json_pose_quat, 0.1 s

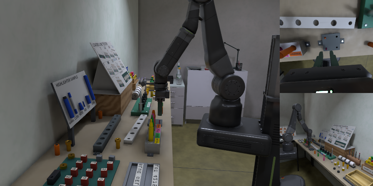R 366 57 72, 0 0 -100, 25 -97 0, 22. Base. Camera 54 1136 437, 35 -91 -23, -93 -36 0
{"arm": {"position": [0.366, 0.057, 0.072], "rotation": [0.000, -0.992, -0.125, 0.000], "gripper": 0.022}, "base": [0.000, 0.000, 0.000]}

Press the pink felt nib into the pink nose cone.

{"arm": {"position": [0.366, 0.057, 0.065], "rotation": [-0.001, -0.992, -0.125, -0.002]}}
